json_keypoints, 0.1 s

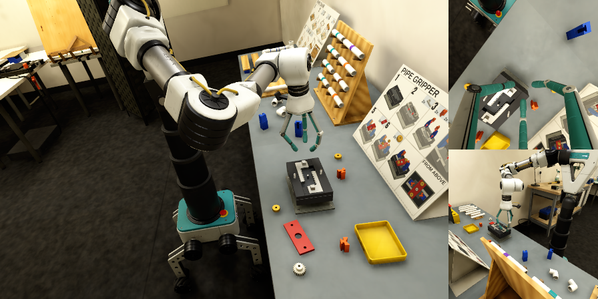R 447 -247 121, 5 1 -100, 99 16 5, 44, tips 0 -28 200, 24 14 199, -25 14 199. Base. Camera 251 -1018 740, -7 80 -59, 98 -6 -19
{"arm": {"points": [440.5, -248.6, 240.7, 415.2, -251.8, 119.2, 478.1, -241.8, 122.5], "thumb": [0.0, -28.2, 199.5], "index": [24.4, 14.5, 199.1], "middle": [-24.5, 14.0, 199.3]}, "base": [0.0, 0.0, 0.000]}

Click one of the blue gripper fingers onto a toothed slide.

{"arm": {"points": [453.1, -180.7, 241.0, 426.6, -187.6, 119.8, 488.6, -170.4, 122.4], "thumb": [0.0, -28.2, 199.6], "index": [24.4, 14.6, 199.1], "middle": [-24.7, 14.0, 199.2]}, "base": [0.0, -0.1, 0.000]}
